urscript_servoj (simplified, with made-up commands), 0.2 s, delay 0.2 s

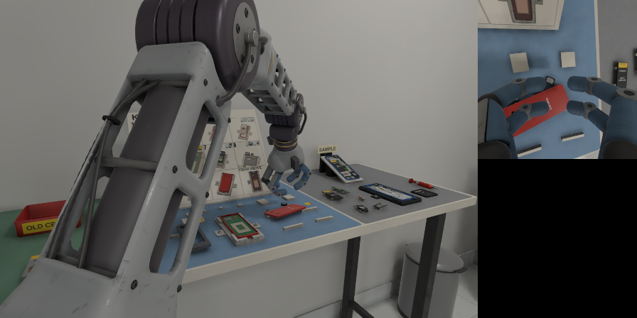R joints 1 30 80 3 46 42, 1038 3 57, 41 4 -91, 65 -71 27, 25, tips 18 -21 130, 18 20 130, -18 20 130, -18 -20 130. Torso joints 198. Base. Camera 279 -164 323, 90 37 -23, 38 -92 0
servoj([0.0106, 0.5261, 1.3924, 0.0589, 0.7981, 0.7386])
rq_move(204)
set_thumb([0.018, -0.021, 0.130])
set_index([0.018, 0.020, 0.130])
set_middle([-0.018, 0.020, 0.130])
set_ring([-0.018, -0.020, 0.130])
set_torso([0.198])
set_base([0.000, 0.000, 0.0000])

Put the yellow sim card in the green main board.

servoj([0.0834, 0.8353, 0.8238, 0.1374, 1.2796, 0.6952])
rq_move(200)
set_index([0.018, 0.022, 0.131])
set_middle([-0.018, 0.022, 0.131])
set_ring([-0.018, -0.022, 0.131])
